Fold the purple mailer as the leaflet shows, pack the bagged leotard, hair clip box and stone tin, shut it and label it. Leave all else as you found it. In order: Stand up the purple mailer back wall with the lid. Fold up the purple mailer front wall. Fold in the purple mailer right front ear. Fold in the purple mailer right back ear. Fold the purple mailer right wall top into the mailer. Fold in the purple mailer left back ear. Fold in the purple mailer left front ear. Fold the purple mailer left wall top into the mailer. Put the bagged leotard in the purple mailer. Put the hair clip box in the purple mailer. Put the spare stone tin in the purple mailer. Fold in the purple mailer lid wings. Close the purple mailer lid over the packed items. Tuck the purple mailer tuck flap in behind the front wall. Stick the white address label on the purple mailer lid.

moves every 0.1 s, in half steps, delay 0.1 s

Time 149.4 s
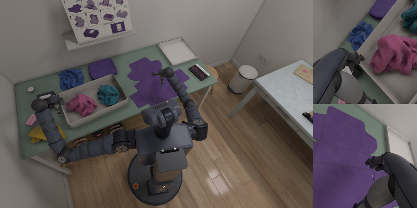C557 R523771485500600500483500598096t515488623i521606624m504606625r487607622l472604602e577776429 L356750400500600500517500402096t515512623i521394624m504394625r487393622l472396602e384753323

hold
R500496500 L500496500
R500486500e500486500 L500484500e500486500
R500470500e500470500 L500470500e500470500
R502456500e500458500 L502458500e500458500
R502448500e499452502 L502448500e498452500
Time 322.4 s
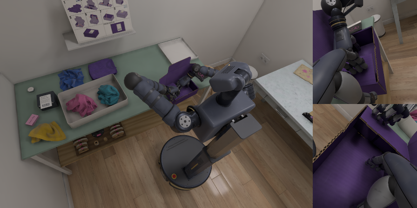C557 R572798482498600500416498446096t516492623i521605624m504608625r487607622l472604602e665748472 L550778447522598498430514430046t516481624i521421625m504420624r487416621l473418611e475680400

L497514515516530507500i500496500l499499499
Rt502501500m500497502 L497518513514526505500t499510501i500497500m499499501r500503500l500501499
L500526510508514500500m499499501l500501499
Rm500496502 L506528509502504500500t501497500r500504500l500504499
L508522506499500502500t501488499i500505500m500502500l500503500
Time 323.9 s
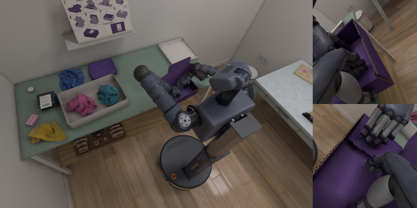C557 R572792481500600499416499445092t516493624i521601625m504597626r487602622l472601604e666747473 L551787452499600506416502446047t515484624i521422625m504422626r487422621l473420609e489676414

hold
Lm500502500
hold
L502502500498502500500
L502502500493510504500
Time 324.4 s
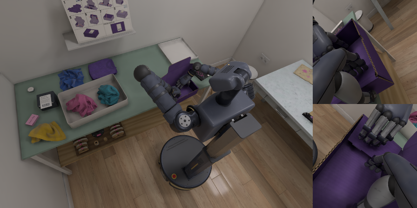C557 R572792481500600499416499445094t516492624i521601625m504601625r487602622l472601604e665747473 L552787452499600506416502447046t515484624i521423625m504422626r487422621l473420609e489676414

L502502501489516507500
L502502501487518507500
L500502502489516507500
hold
R500500498 L498502499499502502500m500500499
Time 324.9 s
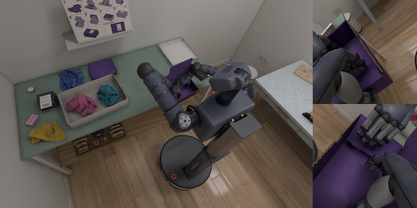C557 R572792481500600499416499445094t516492624i521601625m504601625r487602622l472601604e665747473 L552787452494600498409494458046t515484624i521423625m504423626r487422621l473420609e494674417

L500502498498500500500
hold
hold
Lm500500501
Li500499500
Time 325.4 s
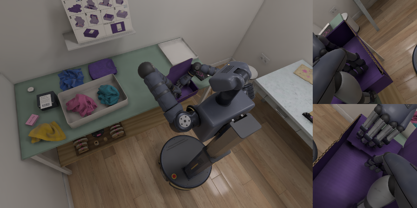C557 R572792481500600499416499445094t516492624i521601625m504601625r487602622l472601604e665747473 L552787452494600497409493459047t515484624i521423625m504423624r487422621l473420609e494674417

Le491508498
hold
Le486512495
Lt500500501e484518493
Le484514492
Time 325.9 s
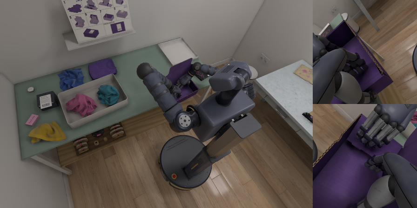C557 R572792481500600499416499445094t516492624i521601625m504601625r487602622l472601604e665746473 L552787452494600497409493458048t515485624i521422625m504422625r487422621l473420609e491676416

L500502498e484516492
Lt500499500e477524489
Le472530486
Lm501500500e467540481
Lt500500499i500501500e459552473
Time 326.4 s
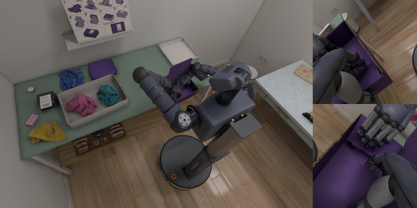C557 R572792481500600499416499445094t516492624i521601625m504601625r487602622l472601604e665746473 L552787451494600497409493459048t515484625i521422625m504422625r487422621l473420609e484683412

R500500500 Le455564467
Le462574468
Re498500500 Lm500501500e465578465
Re500498500 Le471582464
Le480584466
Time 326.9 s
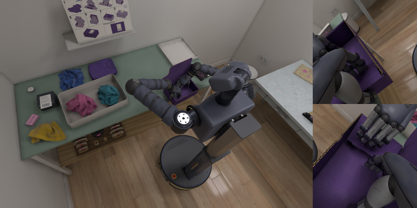C557 R572792481500600499416499445094t516492624i521601625m504601625r487602622l472601604e665746473 L552787451494600497409493458048t515485624i521422625m505422625r487422621l473420609e474703403

L502502500e488586468
Le494588466
L500500500m499501500e500584467
Le507582468
Lt500499501e514582470
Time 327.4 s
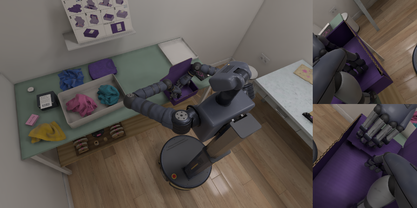C557 R572792481500600499416499445094t516492624i521601625m504601625r487602622l472601604e666746473 L552787452494600497409493458048t515485624i521422625m504422625r487422621l473420609e473726394

Le520582471
Lt500499500e518560479
hold
Li501500500
hold
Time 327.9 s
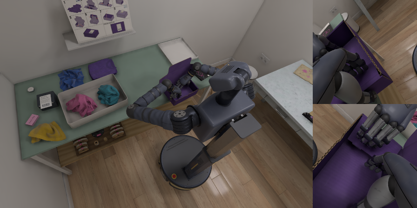C557 R572792481500600499416499445094t516492624i521601625m504601625r487602622l472601604e665746473 L552787452494600497409493458047t515485624i521422625m504422625r487422621l473420609e476738389

hold
R498480492500502502500t500504501i500497501m500499500r500496500l500498501 L501504496510490498500i500499500m501501500l500499500
R495462487t500512502i500493501m500497500r500494500l500496502 L500506492516480498500
R493464489t499505500i500495500m500495500r500496500l500499501 L500512490514482507500
R490478494i500497499m500495500r500496500l501495502 L503518493508488517500i499500500r500503500l500503500
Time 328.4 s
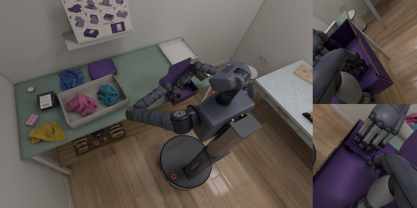C557 R571786479499600500416499446081t515501626i521595626m504598625r487597622l472598606e666745474 L552788451493600505414496449048t515485624i521422625m504422625r487422621l473419609e475740385

R491486498500500502500t500499499i500497500m500495500r500496500l500499500 L506522499504496526500t501494500i499503500r500506500l500506500
R492486500t500503499i500495500m500495500r500496500l500496502 L504522501501500529500t501492500i500504500m500502500
R491484498t500504500i500495500m500495500r500496500l500496502 L502516500498502525500
R491482496502500500500t500505500i500496500m500495500r500495500l501493503 L500512498498502519500t500492499i500505500m500503500r500502500l500503500
R491484498t500505500i500496500m500495500r500495500l500496501 L498510499499502515500t500491498i500506499m500504499r500503500l500503500
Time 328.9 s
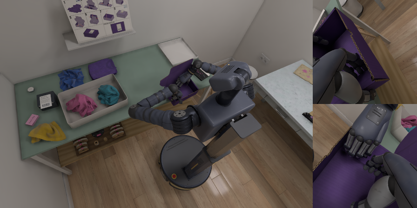C557 R569782478498600501416499446072t515503624i521589625m504590625r487590622l472591608e664744475 L552793450471596505417478448040t516480624i521425625m504425625r487428621l473426609e479741392

R489484498502500500500t500508500i500496500m500499500r500494500l500495501 L498510499499500513500t500490498i500507499m500504499r500503500l500503500
R489484498502500501500t500502500m500497500r500497500l500498500 L498508499498500509500t500490498i500506499m500504499r500503500l500503500
R491484498t500503500i500498500m500498500r500495500l500497499 L495506497t500491499i500506499
R491484498t501513499i500493500m500495500 L495504497499500502500t500491498i500507499m500503500r500502500l500502500
R491482498502500500500t500504500i500495500m500495500r500495500l499501499 L497502497t500490498i500507499m500503500r500502500l500502500
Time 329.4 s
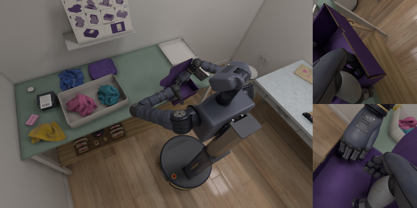C557 R566778478497600502416499446057t515512624i521583625m504585625r488583622l473583610e662743476 L550794449465594505419472448027t515472623i521430625m505430624r488432621l473430609e480741393

R491484498t500504500i500495500m500495500r500496500l499498499 L495502497t501490498i500509499m500503500r500503500l500502500
R491484498t499502500i500495500m500495500r500495500l500496500 L495504495t501489497i500510498m500504499l500502500
R491484496m500495500r500496500l500496500 L493506496499500502500t501487497i500511498m500505499r500502500l500502500
R489482496502500501500t500504500i500495500m500495500r500495500l500495500 L493506496t501485496i500511497m500505499
R489482498t500503500i501496500m500495500r500496500 Lt501484496i500512497m500506499
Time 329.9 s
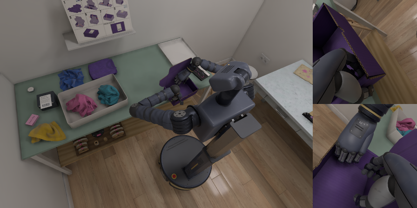C557 R564773477497600504416500446043t515518624i520575625m504577625r488576622l473579609e659742477 L550794449464593505419472448026t515472623i521431625m504431624r488435621l473433609e480741393

R491484498i500498500m500499500l500496500 Lt501483495
R494490499t501511498i500494499m500497499 Lt502482495i500512497
Rt500502500i500499500m499498500l500499500 Lt502481494i499513497m500506498
Rt500504500i500497500 Lt502480494m500507498
Rt499496501i500502500 Lt502479493i500514496
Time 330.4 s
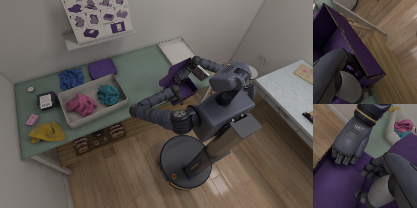C557 R563771477497600504416500446032t515524624i521571625m504573625r488573622l473575609e658741478 L549794449465593505419472448025t515471623i520431625m504432625r488435621l473433609e480741392

Ri500502500
Lt502477492i500515496m500508498
Lt502476492i499516496m500509498r500501500l500502500
Lt502475491i499516495m500509497r500502500
Lt503474490i500516495m500509497r500502500l500502500
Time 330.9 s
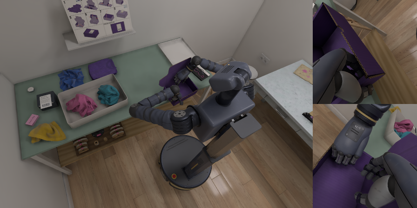C557 R563771477497600504416500446036t515522624i521572625m504573625r488573622l473575609e658741478 L549794449464593504419471448019t515469623i520435625m504435624r488436621l473435609e480741392

Lt503474490i500516495r500502500l500502500
Li500516495m500508497r500502500
Lt503480493i499516495m500507498r500502500l500502500
Li499516495r500502500l500503500
Lr500503500
Lt503481492i499517494m501506498l499503500
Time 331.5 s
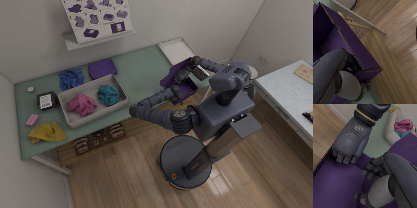C557 R563771477497600504416500446036t515522624i521572625m504573625r488573622l473575609e658741478 L549795449464593504419471448006t515461621i521439624m504441623r488441621l473439609e480741393

Lr500502500
hold
hold
Lt503479492i500517494m500507498r500501500l500501500
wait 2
Lt503478491i500519493m500508497r500503500l500502500
hold
Lt503477490m501509496r501504498
Rt500502500i500497500m500497500r500497500l500498500
R488502493t501505499i500498500m500499500 Lt503479491i500517493r500503499
R476502485500498500500t500502500m500498500l500498500 Lt502484494i500513495m500506497r500501500
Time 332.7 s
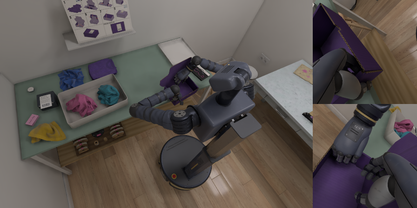C557 R561771476497600504416500446031t515524624i521570625m504571625r488570622l473573609e657742478 L549794449464593504419471448005t515462623i521441625m505442624r488445621l472443609e480741393

R469502483500496500500t500503500i500499500r500497500l500496500 Lt501494498i500505498m500502499
R469502483t501512498i500494499m501496499r500495500l500495500 Lt500499500i499500500m499500500r501500500
R469502481500498500500t500504500i500496500m500495500l500495500 Lt500499500m500500501
R471502480500498500500t500502500i500497500r500495500l500495500 Lm500501500
R471502482500496500500t499500501i500497500m500496500 Lm500501500
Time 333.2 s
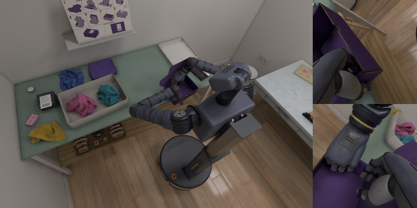C557 R554772471497600504417500444020t516530624i521566625m504566625r488565622l473567609e649743479 L549795449464593504419471448008t515464624i520439625m504441625r489444621l472443609e480741393

R471502482i500496500m500495500r500495500l500495500e472498504 Lm500501499r499500500
R471502480500498500500t500502500 Lt500497499
R471504480500498500500t500503500i500497500m500496500r500495500l500495500 Lt500496499i500502500
R471506482t500504500i500496500m500495500
R474510484500498502500m500495500r500495500l500495500 Lt500496498
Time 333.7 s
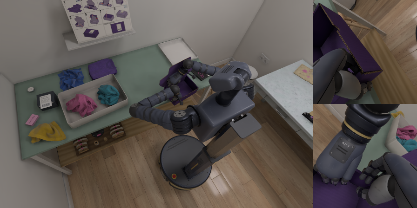C557 R546773466497600504418500442011t515534624i521561625m504559625r488558622l473560609e642744479 L549795449464593504419471448008t515463624i520440626m504442624r488444621l472443609e480741393

R475516483t500504500i500496500m500495500r500494500l500495500 Lt500495498i500502499m501501500
R478520485t500504500i500496500m500495500r500494500l500495500
R488520491t500504500i500496500m500495500l500496500 Li500503499
R497516497t500504500i500496500m500496500 Lt500494498
R500516500t500504500i500496500
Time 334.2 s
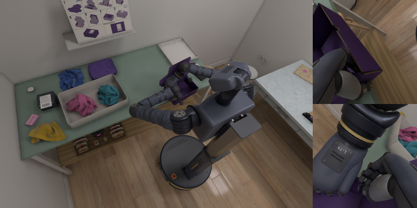C557 R541777463496600504419499442000t515540624i521554625m504551625r488551622l472553609e638746477 L549795449464593504419471448007t514463623i520440625m505441624r488444622l472443609e480741393

R502518500t500504500i500496500 Lm500502499r501501499
R504524501t501508497i500497499m500498499 Lt501494498
R507528503t500505498i500500499 Lt501493498
R511532502m500499500 Li500503499
R511536504t501505499i500500501 Lm499502499
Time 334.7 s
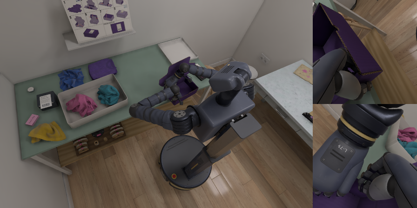C557 R540778463494600504419498442000t514541624i520550623m504549625r488551622l472553609e638747477 L549795449464593504419471448007t514463623i520440625m505441624r488444621l472443609e480741393

R513540503 Lt501493498i500504499m499503499
R513542503t501505499i501501501 Lr500502499
R515544503t501505498 Lt502492498
Ri501503501 Lt502492497r500503499
Lm501504498
hold
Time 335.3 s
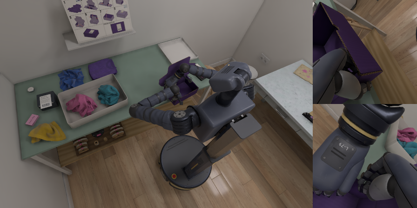C557 R540778464493600504419497442000t514540624i521549623m504549625r488551622l472553609e638747477 L549795449465594504419472448007t514462623i520440625m504441624r488444621l472443609e480741392

Lt503492497i500505498r500503499
Lr500504499
R515542503 Lt503491497m500504498
R512524499t501504498 Lt502499500i501503499m499500500r499500500
R510502498i501503501 Lt501496499i500504499
R506482499i501503501 Lt502492498i500505499m500501500r500501500
R507466503 L498500500500502502500t501492498
R534464523t500501500i500501500m500502500r500501500l500501500 L478498509500504502500
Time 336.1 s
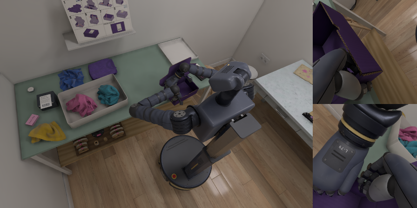C557 R542776464496600504419499442000t515541623i522553625m504549625r488551622l472553609e638745478 L549795449464593504419471449007t515463623i521441625m504441624r487444621l472443609e480741393

R571476547t500497501i500503501m500505500r500504500l500504500 L449500520500506500500t500497499i500503499
R588484559t500493501i500506501m500509500r500507500l500507500 L425502530500510500500
R590486561t500494501m500507501 L412502535500512500500t500497499i500502499m501500500
R581484549500508498500t500493500i500506500m500507500r500507500l500507500 L404502537500512500500
R570484535500518498500t500497500i500503500m500503500r500504500l500504500 L404502537500512500500i500501500
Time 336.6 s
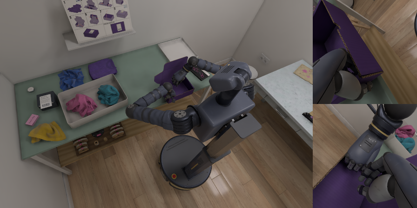C557 R561770477496600504418499442008t515535624i522559626m504558626r488558622l472560609e658740479 L532795455465593506415471456008t515464623i521441625m505441625r487443622l472443609e473734386

R561486523498524499500t500494500i500505500m500506500r500506500l500506500 L417500532500510502500t500494499i500502500m499501500
R557486517495528497500t500497500i499503500m500503500r500503500l500503500 L434500526500508502500t500495499m499501500
R557486515495532497500t500494500i499505500m500506500r500506500l500506500 L462502515500506500500t500498500i500501500m500501500r500501500
R555484516498532499500t500497500i500502500m500503500r500503500l500503500 L485502508t500500499r500501500
R555484516498532499500t500495500i500505500m500506500r500506500l500506500 Lt500501500i500499500m501499500r500499500l500499500
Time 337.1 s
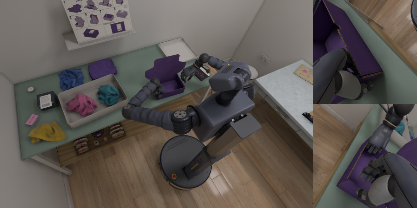C557 R578765482498600502406499465022t515528624i521565626m504565625r488566622l473568609e676735475 L515795462465593509412471463008t515464624i521441626m504441625r487443622l472443609e470731384

R555486516498532499500t500497500i500503500m500503500r500503500l500503500 Lt500499500i500501500m501500500r500501500l500501500
R555486516498532499500t500494500i500506500m500506500r500506500l500506500e562462475 Lt500500499i500499500m500499500r500499500l500499500
R553486514498532499500t501497500i500503500m500502500r500502500l500502500 L501498498t500502500i500497500m500497500r500498500l500497500
R542492511497534497500t501495500i500505500m500505500r500505500l500505500 L501474498t500508500i500492499m500493500r500492499l500488500
R530500507497536495500t500497500i500503500m500502500r500502500l500502500 L500446500t500505500i500495499m500497500r500492499l500493500
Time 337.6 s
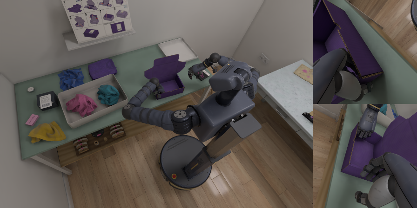C557 R592761486500600500400500495034t515522624i521571626m504572625r487572622l473574609e692726468 L515794462465593509412471462013t514467624i521438625m505439625r487441622l472441609e470730384

R524502505497536495500t500495500i500504500m500504500r500504500l500504500 L498432500t500507500i500494500m499494500r500491500l500491500
R522502505497536495500t500497500 L500432500e488464503
R522502505497536495500t500496500i500504500m500504500r500504500l500504500 L500432500t501505501i500496501m499495501r500495500l500494500
R524502507497538495500 L500434500500498500500t501504500i500497500m500496500r500496500l500495500
R524502507497538495500t500496500i500504500m500504500r500504500l500504500 L499452496501488494500t500504500i500496500m500496500r500496500l500495500
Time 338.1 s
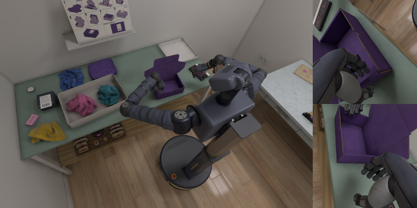C557 R599762488504600496404505529046t515517624i521577626m504577625r487578622l473580610e698722464 L515776462465593510412471462030t515476624i521430625m504431625r487430622l472428609e467722385

R524502505497538495500 L496472491499476486500i500498500l500497500
R522504505497536495500t500496500i500504500m500504500r500504500l500504500 L493484489498470482500t500505500i500495500m500496500r500496500l500496500
R522504505497536495500i500502500l500502500 L493484489498470482500i500497500
R524502505499538494500t500496500i500503500m500503500r500504500l500503500 L493484489498470482500t500506500i500495500m500495500r500495500l500495500
R526502506499538494500 L493484489498470484500t500503500m500497500r500497500l500497500
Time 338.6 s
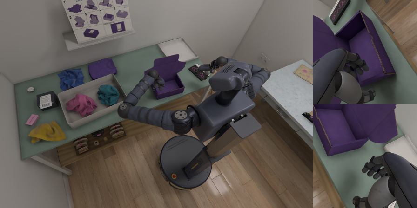C557 R606763489507599491421511560055t515512624i521582626m504582625r487583622l472585610e701719462 L514769460477597502420482443042t515482624i521425625m504425625r487424622l472422609e465721378

R524502505497536495500t500496500i500504500m500504500r500503500l500503500 L493484489500470484500t500505500i500495500m500494500r500495500l500495500
R522502505497536495500 L493486487500470482500t500503500i500497500m500497500r500497500l500497500
R522502505497538495500t500496500i500504500m501504500r500503500l500502499 L493486487498470482500t500506500i500494500m500495500r500494500l500495500
R522502505497536495500r500503500l500502499 L493486487498470484500t500503500i500497500m500498500r500497500l500498500
R515502505497522495500t500496500i500504500m500504500r500505500l500504498 L487490478499468488500t500506500i500494500m500494500r500494500l501497500
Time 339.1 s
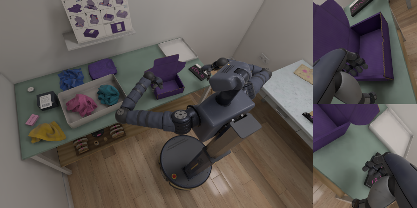C557 R612763490507599486447516584066t515506624i521587626m504587625r487587622l473588610e701719462 L513765456493600496437493422056t515489624i521417625m504418625r487417622l472415609e463721370

R506502501500508498500 L477494471497464495500t500502500i500498500m500497500r500498500l500498500
Rt500495500i500505500m500505500r500505500l499506498 L471498466496464499500t500506500i500495500m500494500r500495500l500494499
Rt500497500i500503500m500503500r500502500l499506498 L471500464496464501500t500502500i500498500m500498500r500498500l500497500
Rt500495500i500505500m500505500r500504500l499507497 L471500464496464501500t500506500i500494500m500494500r500494500l500496499
Ri500503500m500503500 L471500466494464501500t500502500i500498500m500498500r500498500l500499500
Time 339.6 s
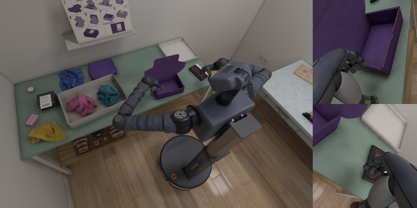C557 R614763491508599485453517587079t515500624i521594626m504594625r487594622l472593608e701719462 L506764447499600492469492405069t514495624i521411626m504411625r487410622l473409608e461718357

Rt500495500i500505500m500505500r500505500l500506497 L471500466494462501500t500507500i500494500m500494500r500494500l500495498
Rm500503500 L471500464496462501500t501503500i500498500m500498500r500498500l500498499
Rt501495500i500504500m500505500r500505499l499506497 L470500462496464501500t501507500i500494500m500494500r500493500l500494498e499480461
R500498500l499506497 L471498464496464499500t500503500i500497500m500497500r501497500l500498499
Rt500496500i500504499m500505500r500505500l499506497 L469498466496464499500t500506500i500494500m500493500r501494500l500495498
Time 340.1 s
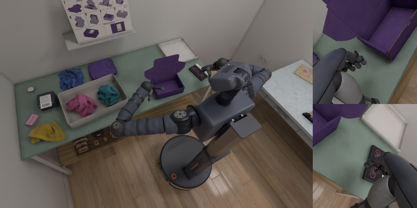C557 R614763491508599485453517587092t515493624i521601626m504600626r487600622l473596606e701719462 L499764438502599489500489401083t515502624i522404626m504405625r487403622l472403606e460714346

Rl499506497 L471500464494464501500t500502500i499497500m500497500r500498500l500497499
Rt500496499i500504499m500505500r500505500l499506497 L471500464494464501500t500506500i499496500m500494500r500494500l499494497
Rm500503500 L471500464496464501500t500503500m500497500r500497500
L471500464496464499500t500505499i500495499m500494500r500494500l499495497
L471498466494464499500l500497498
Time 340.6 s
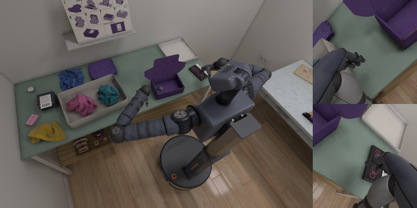C557 R614763491508599485453517587096t515488623i521605625m504606626r487607621l472604603e701719462 L490763427507599486537484409096t515510624i521397625m504397626r488396622l472397603e461711337

L482498477496476501500
hold
L500502500
hold
hold
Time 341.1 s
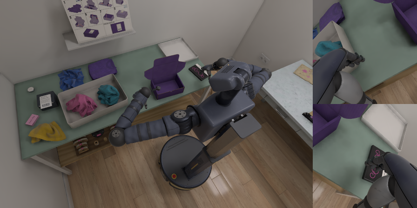C557 R614763491508599485453517587096t515488623i521605625m504606626r487607621l472604602e701719462 L488763424508599485547483413096t515512623i521396625m504394626r487393622l472396602e462710336

hold
L500498498
hold
L500498498
hold
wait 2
